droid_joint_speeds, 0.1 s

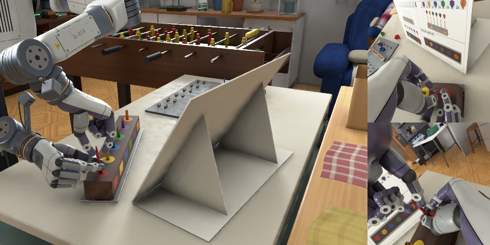R joints 2 13 -36 109 -36 -37 128, 548 -13 73, 62 74 -27, 77 -64 0, 0, tips 15 37 124, 16 55 126, 7 44 68, -10 42 60, -21 41 54. L joints 87 -1 -102 76 70 -109 146, 549 -8 109, 1 1 -100, -34 -94 -1, 4, tips 15 -33 124, 16 -61 125, 6 -43 74, -10 -40 66, -21 -39 60. Torso joints 653. Base. Camera 1098 -397 448, -58 71 -40, 78 63 0

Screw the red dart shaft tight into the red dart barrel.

[0.00, 0.00, 0.00, 0.00, 0.00, 0.00, 0.00, 0.99, 0.000, -0.026, 0.001, -0.002, 0.027, 0.000, 0.000, 0.000, 0.000, 0.000, 0.000, 0.000, 0.000, 0.000, 0.000, 0.00, 0.00, 0.00, 0.00, 0.00, 0.00, 0.00, 0.95, 0.000, 0.000, 0.000, 0.000, 0.000, 0.000, 0.000, 0.000, 0.000, 0.000, 0.000, 0.000, 0.000, 0.000, 0.000, 0.000, 0.000, 0.000, 0.00]
